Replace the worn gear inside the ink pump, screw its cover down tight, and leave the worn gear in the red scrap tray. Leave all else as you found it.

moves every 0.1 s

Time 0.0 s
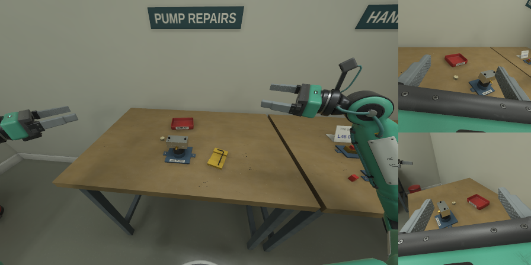C538 R556545354417507555554489583110e646608277 L400557347566510575575487435110e366627253

R500499499500500500460 L500499499500500500460
R498505499496500500460 L503502500499501503460
R495515499489501500460 L509507501498503506460
R491531498478503500460 L518514502497508512500
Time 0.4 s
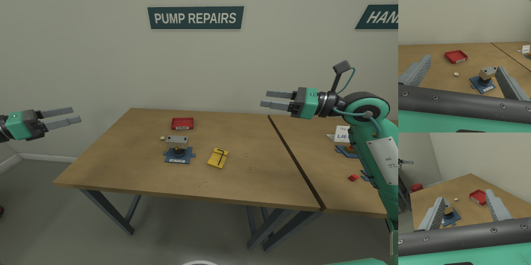C538 R555549354417513555555498584058e646607276 L403559348567515572574490433109e365626253

R486545497467505501460 L526521504495513519500
R483555497459508501465 L532527505494517522460
R482560497456511500500 L535530505493521523460e493476527
R483561496456514499500 L537531505493524521460e501480535
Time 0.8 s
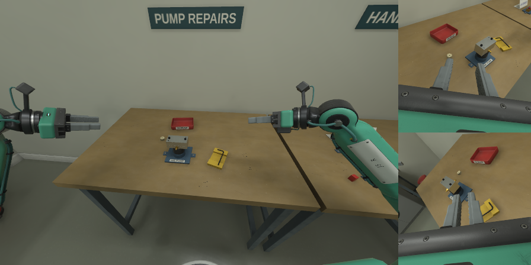C538 R548573353424543548564543563013e650600276 L416571350575543550554504416028e361617260

R483561496457517498500 L537529505494526519479e507483540
R483560495459520497500 L537529504494528516500e514488541
R483560495460523495500 L536528503494530513500
R483555498464524494500 L534525502495528509500e518490537
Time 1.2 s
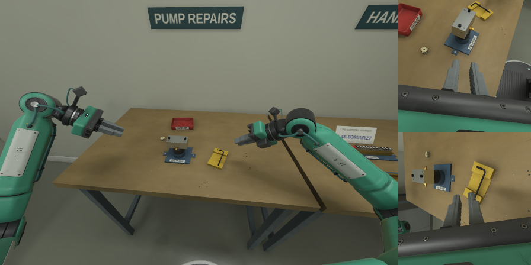C538 R540598351439572534578562509013e644602286 L432583352577563514515504401018e366611276

R483550501468524494500 L529521502496525505500e510485528
R484540502474521494500 L521515501497519503500e504484519
R487530502480517495500 L512509500498512501500e502488512
R492518501488511496500 L506503499499505500500e501494506
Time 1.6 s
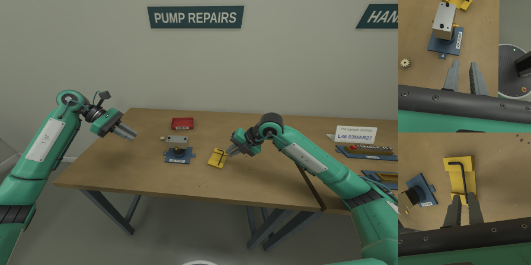C538 R534614352453586522579551467013e633607297 L440589352575566493490500400018e369605284

R497507500495505498500
hold
hold
hold
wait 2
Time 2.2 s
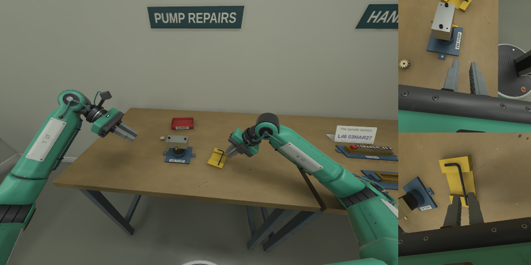C538 R534615353455587521579550464013e631608299 L440589352575565493490500400018e369605285

R500499498
hold
hold
hold
Le495492499
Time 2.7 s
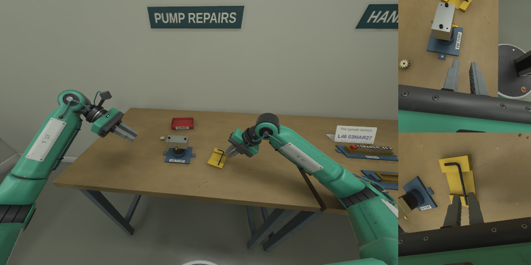C538 R534615352455587521579550464013e631608299 L440589352575565493490500400018e369605285

L501499498e486480495
L500498498e480472492
Le481469493
Le483470493
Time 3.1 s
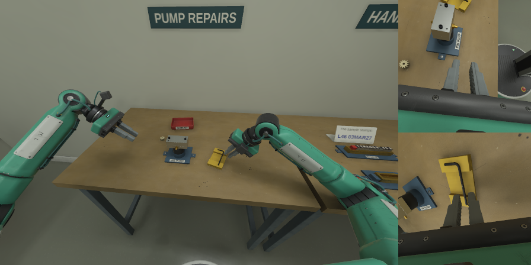C538 R534615352455587521579550464013e631608299 L440589352575566493490500400018e361595282

Le486470494
Le488471495
Le490471496
R501499499 Le491473495
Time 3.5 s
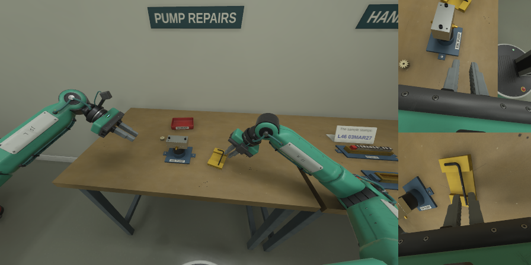C538 R534615352455587521579550464013e631608299 L440589352575566493490500400018e356583279

Le494478497
hold
hold
hold
